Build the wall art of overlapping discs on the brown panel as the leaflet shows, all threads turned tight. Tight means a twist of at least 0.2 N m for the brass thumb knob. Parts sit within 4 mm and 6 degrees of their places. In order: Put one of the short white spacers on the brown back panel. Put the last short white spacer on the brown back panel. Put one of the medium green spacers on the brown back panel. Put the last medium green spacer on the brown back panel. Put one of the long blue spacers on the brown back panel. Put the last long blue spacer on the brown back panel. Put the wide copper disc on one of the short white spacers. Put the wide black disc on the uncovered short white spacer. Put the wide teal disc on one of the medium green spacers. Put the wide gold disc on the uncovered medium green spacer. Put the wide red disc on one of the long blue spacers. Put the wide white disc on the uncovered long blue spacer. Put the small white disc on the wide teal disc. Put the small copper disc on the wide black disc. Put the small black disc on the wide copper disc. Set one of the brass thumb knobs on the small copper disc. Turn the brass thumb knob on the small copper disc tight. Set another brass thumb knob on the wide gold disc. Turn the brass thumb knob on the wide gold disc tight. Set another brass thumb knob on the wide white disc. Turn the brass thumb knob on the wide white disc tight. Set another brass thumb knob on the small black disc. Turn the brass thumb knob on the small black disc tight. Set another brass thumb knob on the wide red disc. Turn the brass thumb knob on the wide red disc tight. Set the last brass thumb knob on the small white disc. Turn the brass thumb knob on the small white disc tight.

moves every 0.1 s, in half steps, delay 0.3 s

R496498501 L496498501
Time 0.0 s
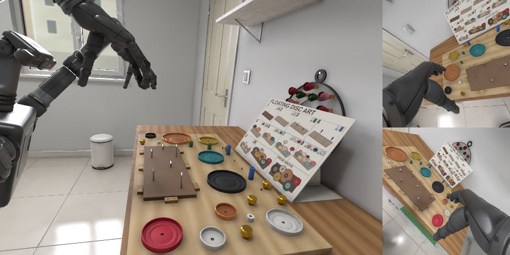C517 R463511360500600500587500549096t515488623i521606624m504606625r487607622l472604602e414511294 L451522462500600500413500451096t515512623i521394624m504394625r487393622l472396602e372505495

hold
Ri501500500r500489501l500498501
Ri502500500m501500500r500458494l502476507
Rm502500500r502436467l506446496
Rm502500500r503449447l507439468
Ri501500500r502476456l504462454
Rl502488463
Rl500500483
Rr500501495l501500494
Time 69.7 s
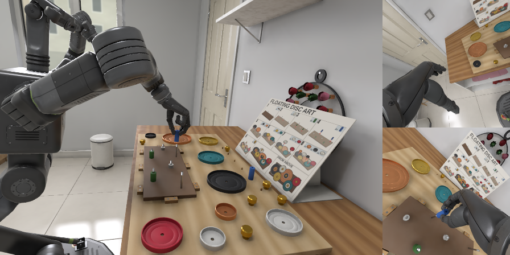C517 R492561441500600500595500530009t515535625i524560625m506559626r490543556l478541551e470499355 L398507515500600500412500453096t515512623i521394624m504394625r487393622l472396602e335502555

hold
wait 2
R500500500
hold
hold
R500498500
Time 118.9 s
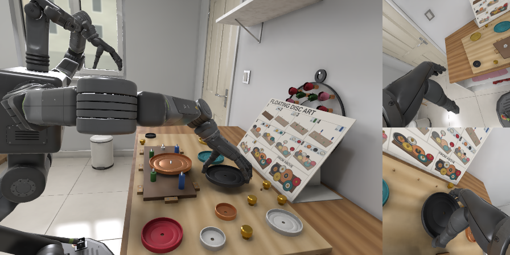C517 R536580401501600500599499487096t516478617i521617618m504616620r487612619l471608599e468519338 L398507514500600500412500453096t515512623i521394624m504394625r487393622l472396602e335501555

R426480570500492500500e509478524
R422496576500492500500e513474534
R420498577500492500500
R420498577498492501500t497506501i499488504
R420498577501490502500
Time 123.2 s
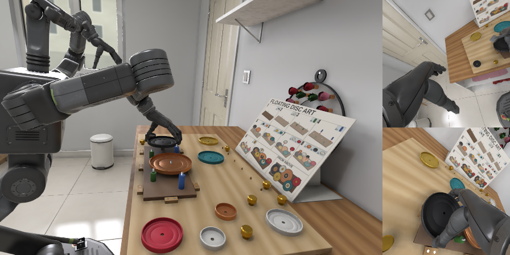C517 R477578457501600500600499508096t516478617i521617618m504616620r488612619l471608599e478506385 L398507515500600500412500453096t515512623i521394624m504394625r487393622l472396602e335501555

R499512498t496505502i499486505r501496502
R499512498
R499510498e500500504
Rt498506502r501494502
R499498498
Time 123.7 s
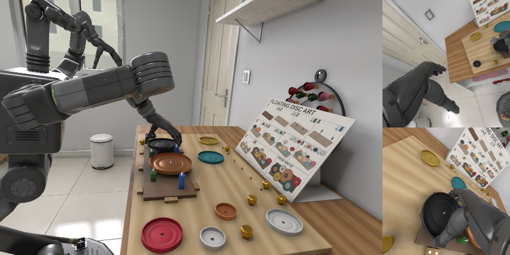C517 R477581457501600500600499508096t516478617i521617618m504616620r488612619l471608599e479507386 L398507515500600500412500453096t515512623i521394624m504394625r487393622l472396602e335501555

hold
hold
hold
hold
hold
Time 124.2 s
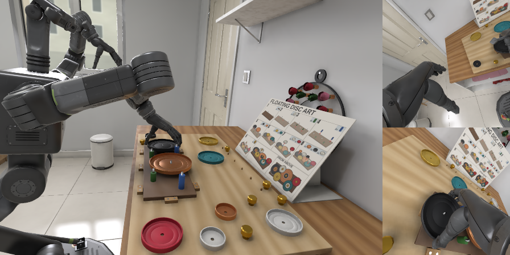C517 R477581457501600500600499507096t514476617i521615619m504615620r488611620l471608599e479507386 L398507515500600500412500453096t515512623i521394624m504394625r487393622l472396602e335502555

R499498498t500507501i498488504r501496501
R501498497
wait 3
Rt496505501i499486505r501494502
hold
R499502498
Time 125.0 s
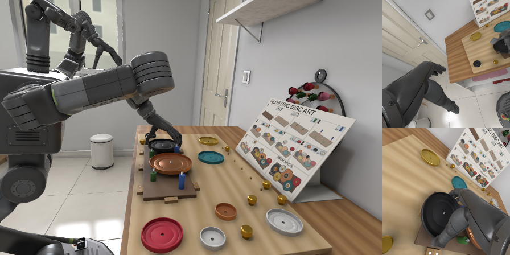C517 R477581457501600500600499508096t517478617i521617618m504616620r488612619l471608599e479507386 L398507515500600500412500453096t515512623i521394624m504394625r487393622l472396602e335502555

R499506498
R499506498
R499498498t495505501i500486505
hold
hold
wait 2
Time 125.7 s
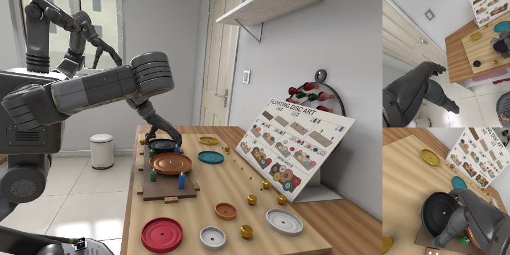C517 R477581457501600500600499507096t517478617i521617618m504616620r488612619l471608599e479507386 L398507515500600500412500453096t515512623i521394624m504394625r487393622l472396602e335502555

hold
hold
R499498496
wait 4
R499500498
R499502498
R499504498
R501504497
hold
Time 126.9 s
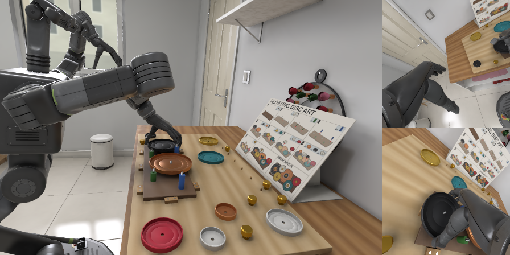C517 R477581457501600500600499507096t516478617i522617618m504616620r488612619l471608599e479507386 L398507515500600500412500453096t515512623i521394624m504394625r487393622l472396602e335502555

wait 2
R499500498t499503502i499493503m501496501r501497501
Rt499500500i500500501m500500501r500500501
Rt497500499i500501499m500501499r500501499l500501499
Rt500499499i500502498m500502498r500502499l500502499
Rt499498499i500502498m500502498r500502498l500503498
Rt499497499i500502498m500503498r500503498l500503498
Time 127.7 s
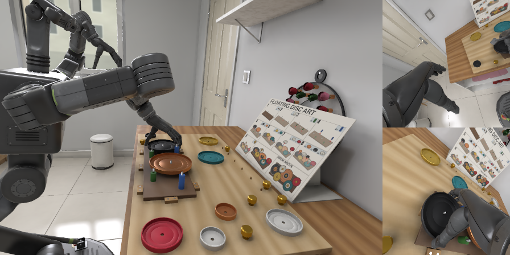C517 R477582457501600500600499507096t516477617i522618618m504617620r488613619l471608599e479508386 L398507515500600500412500453096t515512623i521394624m504394625r487393622l472396602e335502555

Rt499493495i500506495m500506495r500509493l500510492
Ri499504496r500508494l499510491
Rt501496497r500507494
Rr500504497
R499496498l500501499
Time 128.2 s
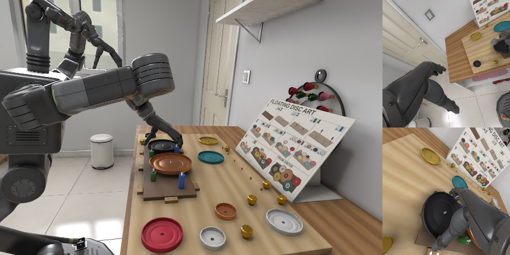C517 R477582457501600500600499508096t514471613i522623613m504622615r488619614l471616594e479508386 L398507515500600500412500453096t515512623i521394624m504394625r487393622l472396602e335502555

R499492498
R501478497500498500500
R503456497500496500500
R519444493500488500500
R543446490500476500500
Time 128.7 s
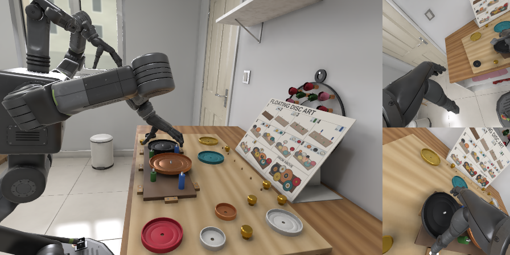C517 R477582457501600500600499508096t515469612i521624611m504625613r488625610l470621588e479508386 L398507515500600500412500453096t515512623i521394624m504394625r487393622l472396602e335502555

R563460487500466500500
R572476486502464499500e493504430
R568490488501462497500e494510438
R566494488501462497500e496520444
R563498487502462499500
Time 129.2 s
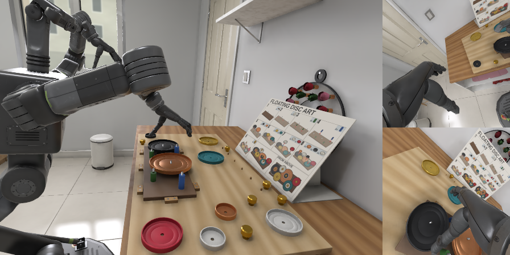C517 R487570456501600500596499526096t515469612i521624611m504625613r488625610l470621588e477505374 L398507515500600500412500453096t515512623i521394624m504394625r487393622l472396602e335502555

R562498488502462499500
R562498488501462497500
R562498490499462498500
R566500488500462500500
R570500489502462499500
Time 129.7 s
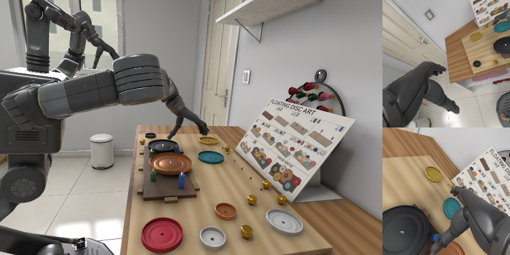C517 R503569453502600501582498557096t515469612i521624611m504625613r488625610l470621588e476510361 L398507515500600500412500453096t515512623i521394624m504394625r487393622l472396602e335501555

R574512487502464499500
R576526487501468497500
R562538488501478497500
R538542492e509524512
R514534497e505512509
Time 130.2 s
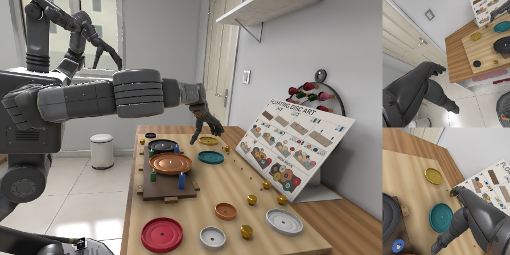C517 R521571450501600502560498580096t515469612i521624611m504625613r488625610l470621588e477516357 L398507515500600500412500453096t515512623i521394624m504394625r487393622l472396602e335501555

R502520499e501502502
R499506498500500500500e500502500
R497500499
hold
hold
